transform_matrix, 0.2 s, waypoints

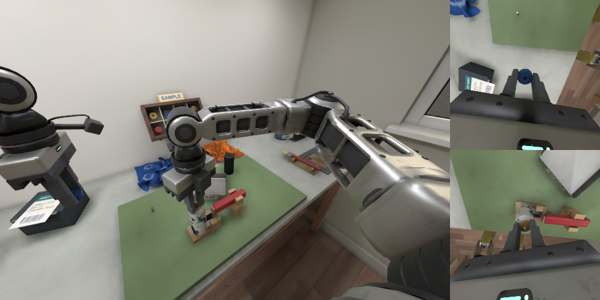R 378 -104 958, -1 0 -100, 41 -91 0, 20. L 470 128 1027, 0 0 -100, -100 5 0, 28. Base. Camera 119 -44 1270, 75 -42 -51, -49 -87 0
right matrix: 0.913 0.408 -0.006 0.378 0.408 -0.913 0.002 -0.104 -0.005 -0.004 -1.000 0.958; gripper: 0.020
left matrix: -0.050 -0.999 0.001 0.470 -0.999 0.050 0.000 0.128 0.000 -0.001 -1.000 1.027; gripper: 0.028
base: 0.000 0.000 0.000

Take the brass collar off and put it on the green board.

right matrix: 0.914 0.406 -0.009 0.378 0.406 -0.914 0.011 -0.104 -0.004 -0.014 -1.000 0.979; gripper: 0.014
left gripper: 0.023
